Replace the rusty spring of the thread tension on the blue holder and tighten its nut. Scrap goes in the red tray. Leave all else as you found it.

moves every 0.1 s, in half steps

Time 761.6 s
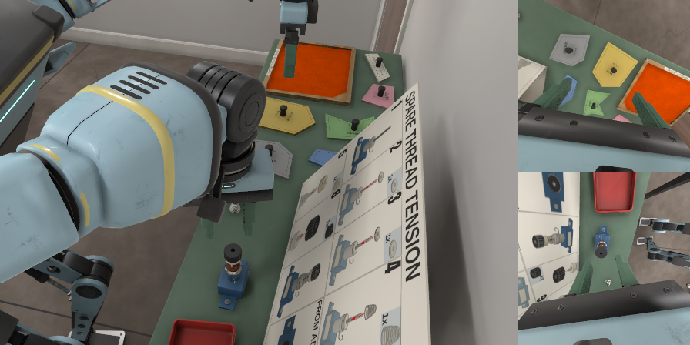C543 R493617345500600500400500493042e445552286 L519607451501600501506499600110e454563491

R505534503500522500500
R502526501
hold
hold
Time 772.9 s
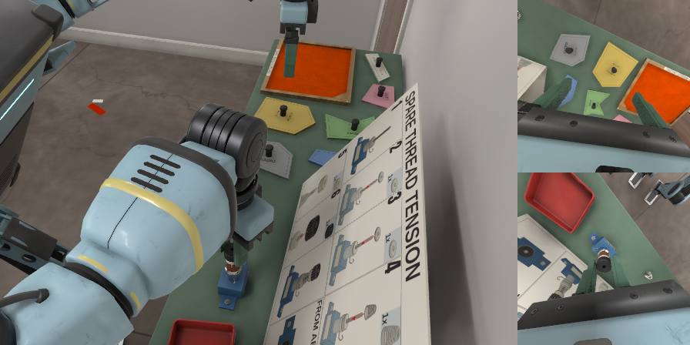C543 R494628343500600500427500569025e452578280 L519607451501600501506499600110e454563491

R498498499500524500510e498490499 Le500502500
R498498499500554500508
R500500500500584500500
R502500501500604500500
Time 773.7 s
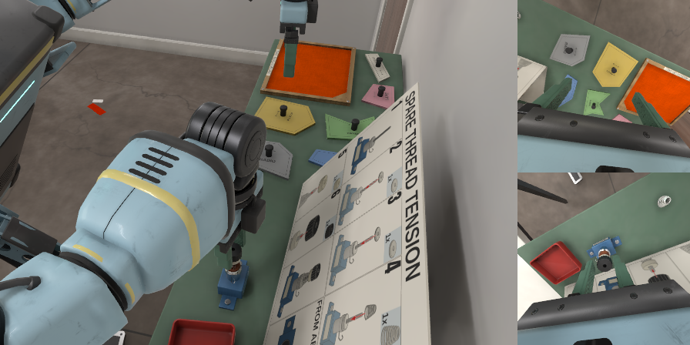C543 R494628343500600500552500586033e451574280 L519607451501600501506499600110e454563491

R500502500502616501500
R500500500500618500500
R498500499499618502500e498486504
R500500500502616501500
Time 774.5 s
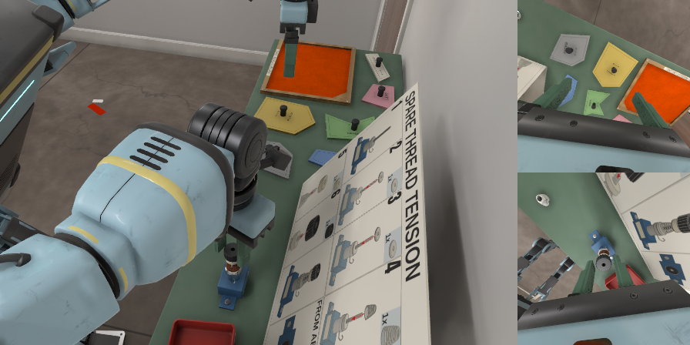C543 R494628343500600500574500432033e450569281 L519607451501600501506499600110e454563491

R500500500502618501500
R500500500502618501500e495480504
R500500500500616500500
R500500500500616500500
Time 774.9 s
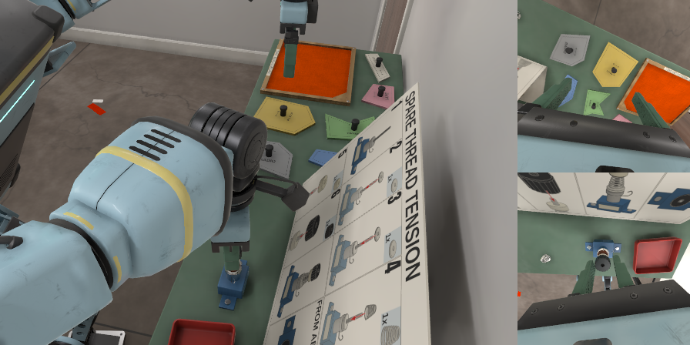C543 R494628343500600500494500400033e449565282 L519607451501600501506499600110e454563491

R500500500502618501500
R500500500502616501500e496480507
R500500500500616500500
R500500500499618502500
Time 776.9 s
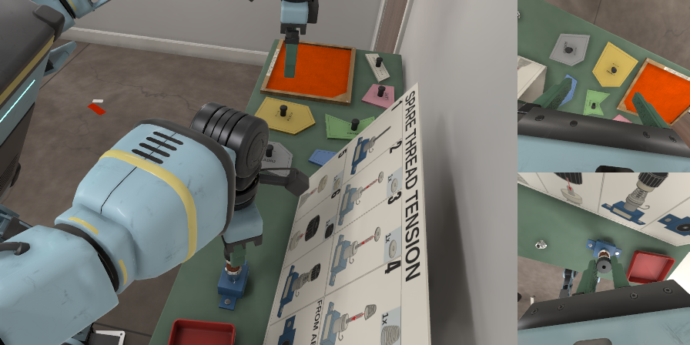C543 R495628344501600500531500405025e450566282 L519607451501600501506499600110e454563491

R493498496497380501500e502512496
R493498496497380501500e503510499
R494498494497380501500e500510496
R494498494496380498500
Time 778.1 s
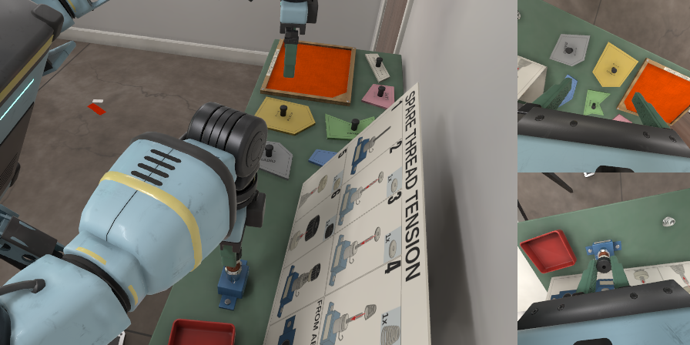C543 R494628344499600500505500600025e451576280 L519607451501600501506499600110e454563491

R502498496499382497500
R501498498499386497500
R501498498499408497500
R500498500499432497500
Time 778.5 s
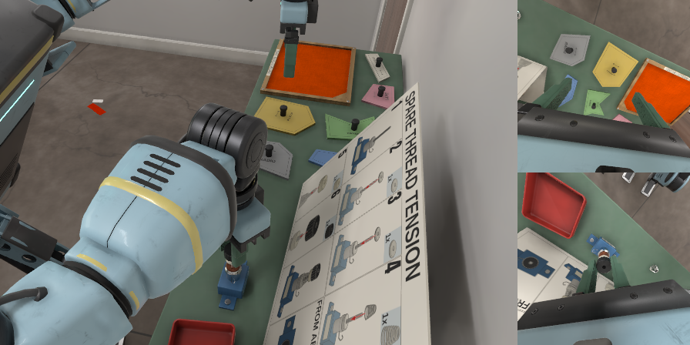C543 R494628343500600500435500576025e451577280 L519607451501600501506499600110e454563491

R500498500499464497500
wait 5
R499496502
hold
hold
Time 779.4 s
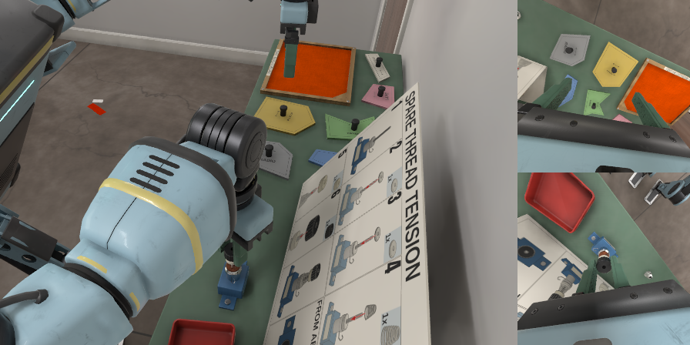C543 R494628343500600500428500569025e451578280 L519607451501600501506499600110e454563491

R500500500500500500500
hold
hold
hold
R499498502500524500510
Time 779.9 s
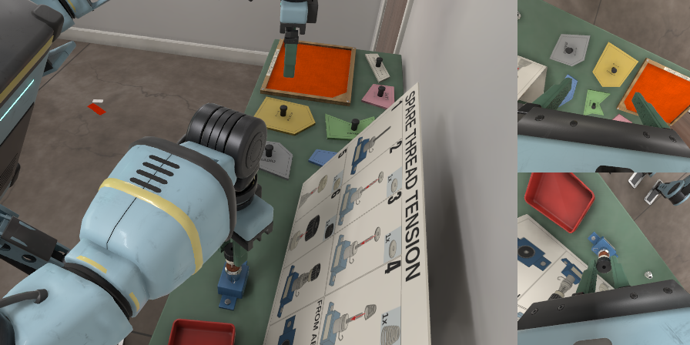C543 R494628343500600500428500569025e451578280 L519607451501600501506499600110e454563491

R499496502500552500509
R499496502500582500500
R500500500500604500500e497486501
R501500498502614501500
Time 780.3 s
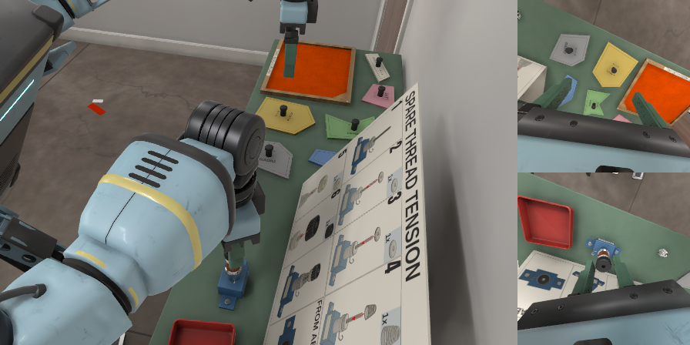C543 R494628344500600500467500594034e451576280 L519607451501600501506499600110e454563491

R500500500502616501500
R500500500502618501500
R500500500502616501500e499490502
R501500498502616501500
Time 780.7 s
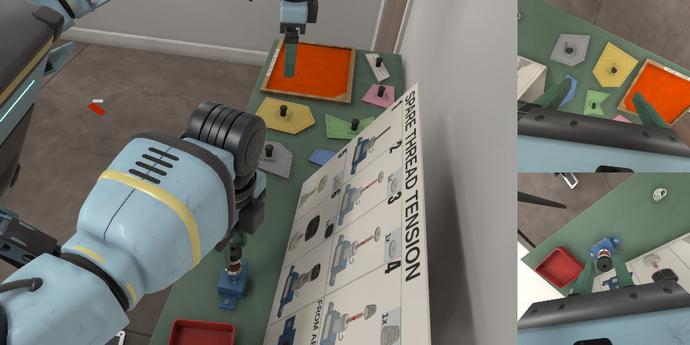C543 R494628343500600500561500579034e451575280 L519607451501600501506499600110e454563491

R500500500502616501500e496482500
R498502499501616503500
R500498500500616500500
R500500500500618500500
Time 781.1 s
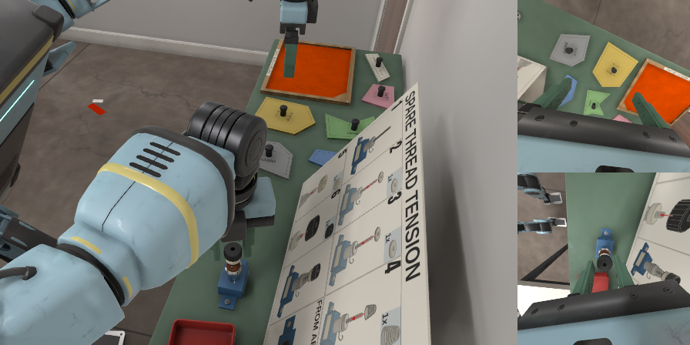C543 R494628343500600500600500504034e451572280 L519607451501600501506499600110e454563491

R500500500502618501500e498486504
R500500500502616501500
R500500500500616500500
R499500502500616500500
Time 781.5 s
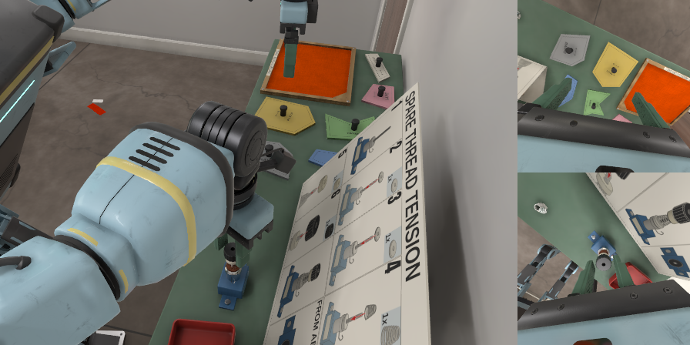C543 R494628343500600500566500425034e450569281 L519607451501600501506499600110e454563491

R499500502502616501500e497480505
R500500500502618501500
R501500498500618500500
R500500500500616500500
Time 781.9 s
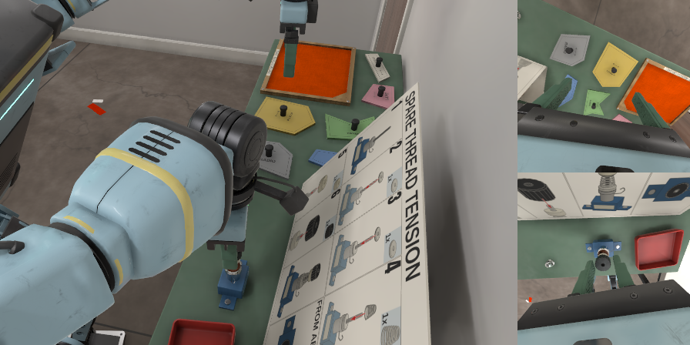C543 R494628343500600500483500401034e449565282 L519607451501600501506499600110e454563491

R500500500502616501500e496480507
R500500500502616501500
R500500500502618501500
R500500500500618500500
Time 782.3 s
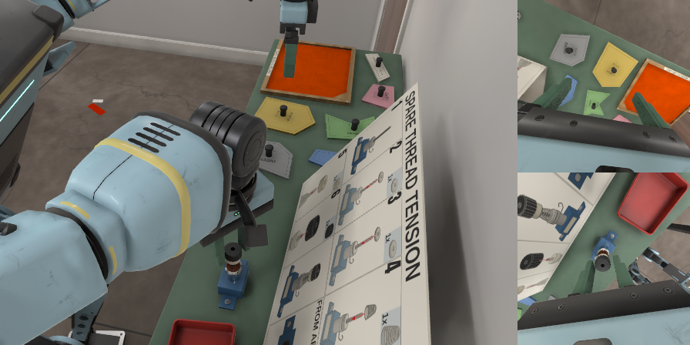C543 R494628344500600501413501450034e448562283 L519607451501600501506499600110e454563491

R500500500499612502500e495478509
R500500500502592501500
R500500500500562500484
R500500500500512500500
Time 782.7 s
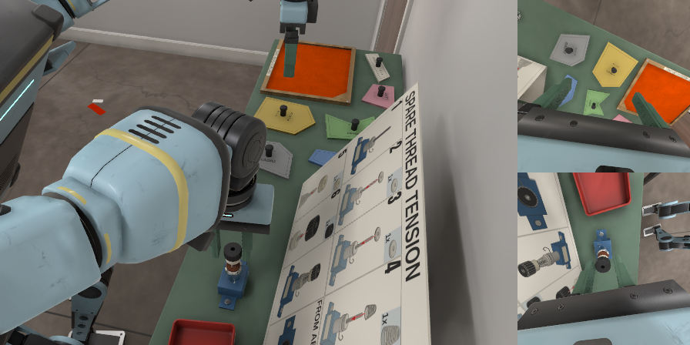C543 R494628343500600500401500512034e448558284 L519607451501600501506499600110e454563491

R500498500500462500500
R497498501500420500500
R497498501500392500500e504518493
R497498501500382500500
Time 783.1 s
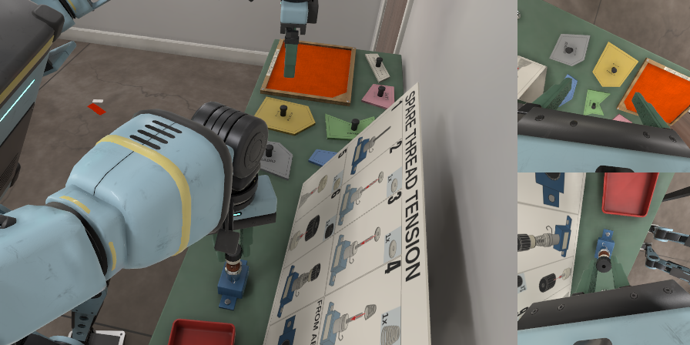C543 R494628343500600500406500466025e448561283 L519607451501600501506499600110e454563491

R496498500498382499490
R496498500498380499500e503514495
R496498500498380499500
R496498500499382502500
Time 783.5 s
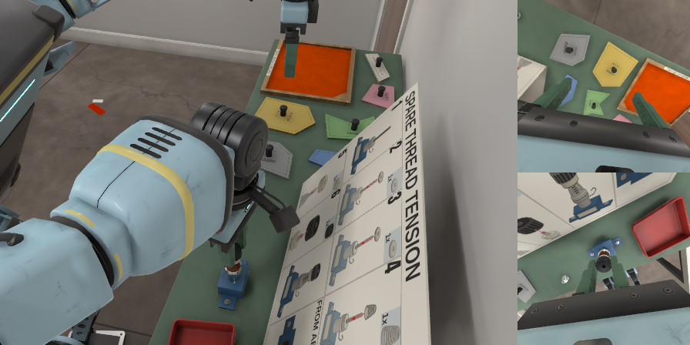C543 R495628344501600500467501406025e449565282 L519607451501600501506499600110e454563491

R496498500497380501500
R494498499498380499500e502512496
R494498499498380499500
R495498497497382501500
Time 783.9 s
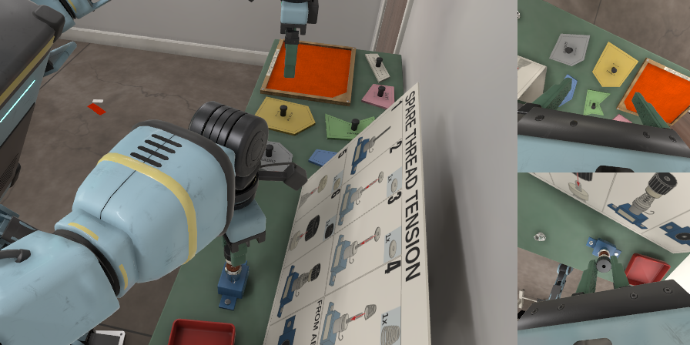C543 R495628344500600501552500415025e450568281 L519607451501600501506499600110e454563491

R495498497497380501500
R495498497498380499500e503510499
R496498498498380499500
R497498496498380499500
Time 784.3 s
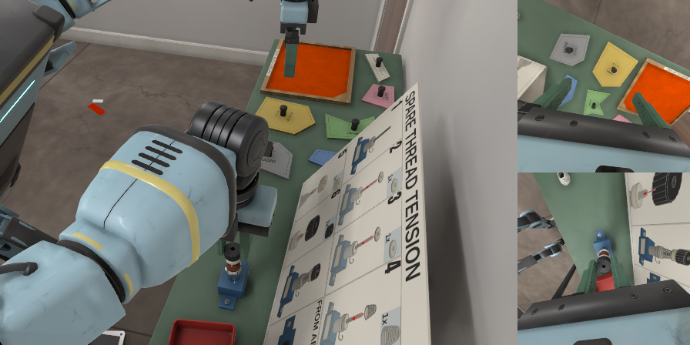C543 R494628344500600501599500487025e451571281 L519607451501600501506499600110e454563491

R497498496498382499500
R497498496496382498500e501508498
R497498496499380497500
R499498497499380497500
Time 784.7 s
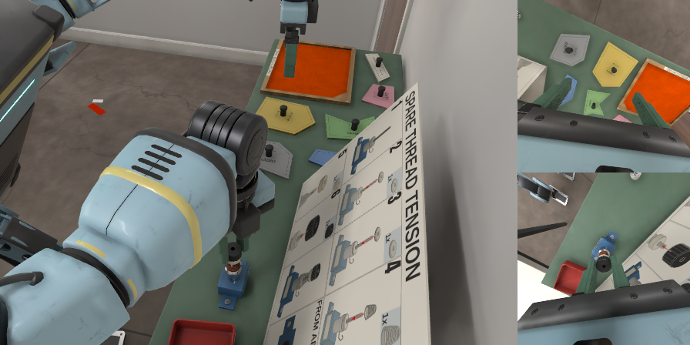C543 R494628344500600500573500568025e451574280 L519607451501600501506499600110e454563491

R499498497498382499500e499504497
R499498497498382499500
R499498497498382499500
R499498497498384499500
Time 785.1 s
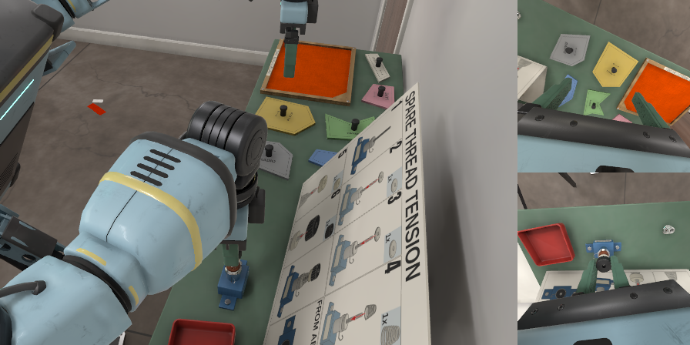C543 R494628344500600500492500600025e451576280 L519607451501600501506499600110e454563491

R498498499499388497500
R500498500499406497500e501504498
R500498500498432499500
R500498500498464499500
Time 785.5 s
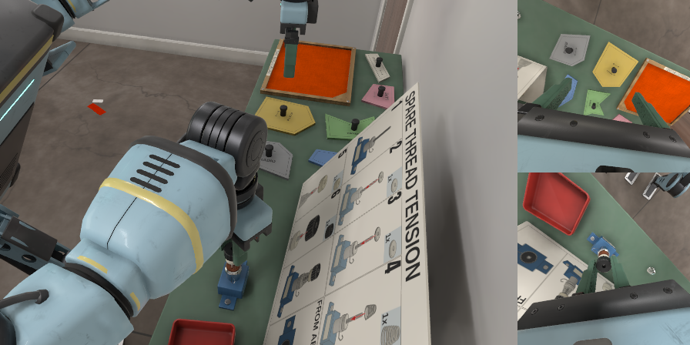C543 R494628343500600500430500572025e452578280 L519607451501600501506499600110e454563491

hold
hold
R498498499498524499510
R498498499500554500509
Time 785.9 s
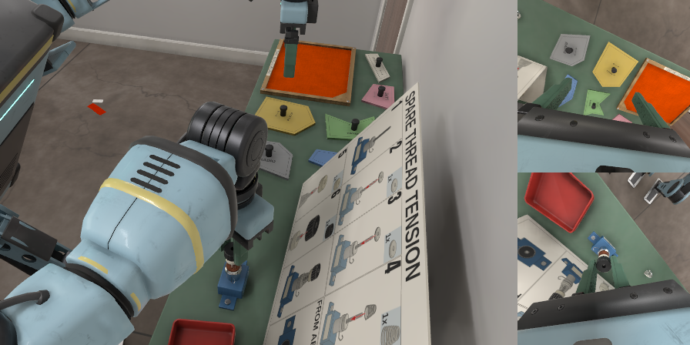C543 R494628343500600500432500573028e452578280 L519607451501600501506499600110e454563491

R500498500500584500500e497488501 Le500500500
R500500500500604500500
R500500500500614500500
R500500500502618501500e499490502
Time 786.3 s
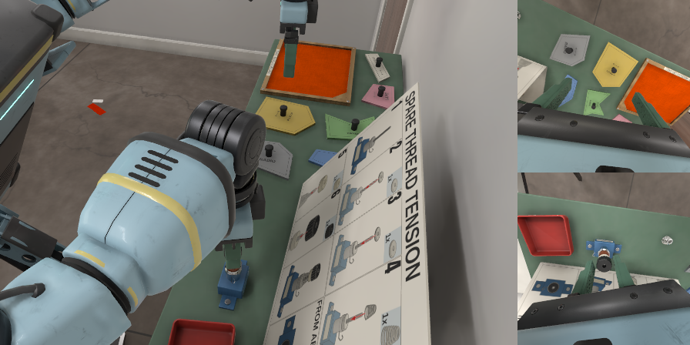C543 R494628343500600500498500600034e451576280 L519607451501600501506499600110e454563491

R500500500502618501500
R500500500502616501500e497486501
R500502500502616501500
R500500500502618501500
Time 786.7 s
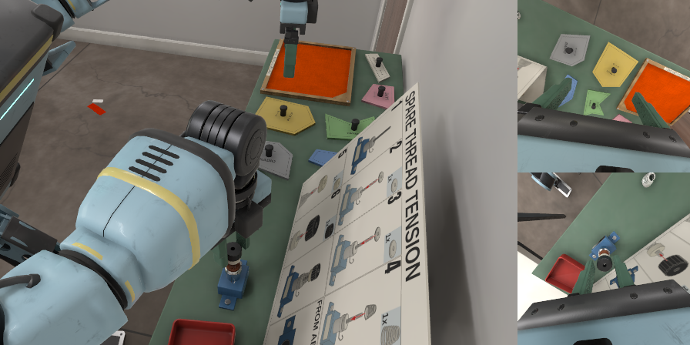C543 R494628343500600500577500564034e451574280 L519607451501600501506499600110e454563491

R500500500502616501500e497488501
R500500500502616501500
R500498500500618500500
R498500499499618502500e498486504
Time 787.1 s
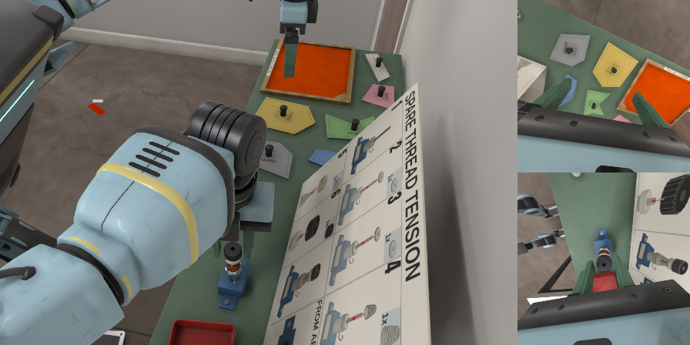C543 R494628343500600500598500481034e451572281 L519607451501600501506499600110e454563491

R499500502502616501500
R500500500502616501500e496482503
R500500500502616501500
R500500500500618500500
